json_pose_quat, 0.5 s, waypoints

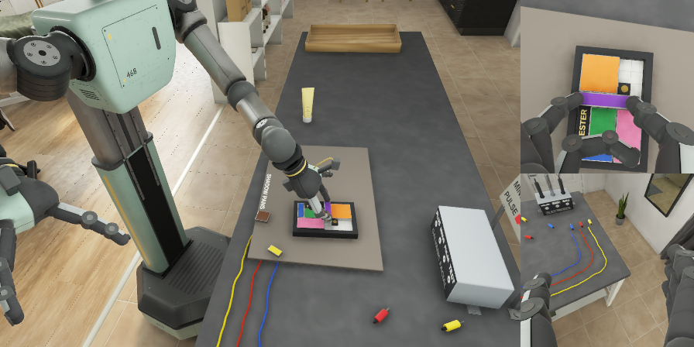R 475 -536 1265, 81 -20 -56, -15 -98 13, 126, tips 0 -75 145, 23 74 147, 0 74 147, -23 74 147. L 680 -44 989, 47 20 -86, 38 -93 -1, 48, tips 0 30 145, 23 -104 128, 0 -35 148, -23 22 98. Base. Camera 839 -632 1634, -39 65 -66, 89 46 -7
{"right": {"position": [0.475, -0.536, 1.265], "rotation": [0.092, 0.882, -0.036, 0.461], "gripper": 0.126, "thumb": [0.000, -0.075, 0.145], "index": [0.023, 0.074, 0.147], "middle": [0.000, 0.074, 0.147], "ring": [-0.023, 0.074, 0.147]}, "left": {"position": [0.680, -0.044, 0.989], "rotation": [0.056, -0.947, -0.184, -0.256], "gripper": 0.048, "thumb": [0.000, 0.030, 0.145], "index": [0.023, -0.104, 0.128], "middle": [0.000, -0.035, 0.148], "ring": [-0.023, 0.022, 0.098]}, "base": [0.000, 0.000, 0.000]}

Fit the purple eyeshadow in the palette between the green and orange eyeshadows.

{"right": {"rotation": [0.093, 0.882, -0.035, 0.461]}, "left": {"position": [0.679, -0.043, 0.978], "gripper": 0.033, "thumb": [0.000, 0.020, 0.142], "middle": [0.000, -0.018, 0.144]}}
